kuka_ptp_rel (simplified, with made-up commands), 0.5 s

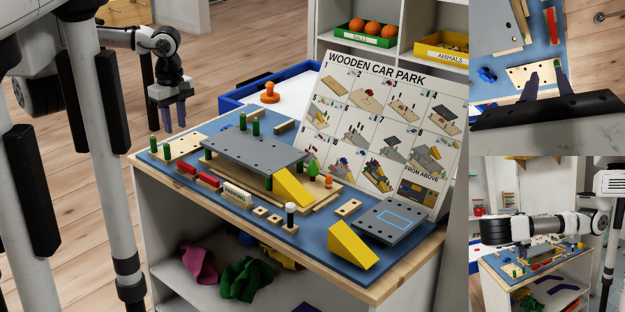R joints -45 92 96 128 -88 -84 42, 595 -125 118, 0 0 -100, -81 59 -1, 34. Torso joints 671. Base. Camera -668 -538 757, 85 18 -49, 18 -98 -4

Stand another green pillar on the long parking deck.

PTP_REL {A1 -3.58, A2 -1.46, A3 3.18, A4 2.22, A5 3.49, A6 1.32, A7 1.01}
